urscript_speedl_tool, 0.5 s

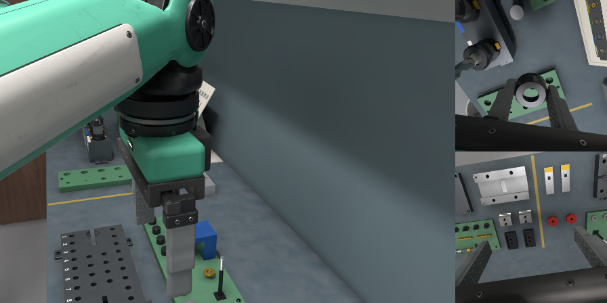R -54 234 331, 0 100 0, -42 0 91, 110. L -324 364 1254, 0 100 -1, 98 0 -18, 41. Base. Camera 568, 2 38 93, 100 -6 0

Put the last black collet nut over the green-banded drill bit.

speedl(in_tool([0.000, 0.001, 0.000, 0.00, 0.00, 0.00]), a=5) # right
rq_move(0) # right
speedl(in_tool([0.144, -0.170, -0.078, 0.00, 0.00, -0.72]), a=5) # left
rq_move(252) # left
set_base([0.000, 0.000, 0.000])
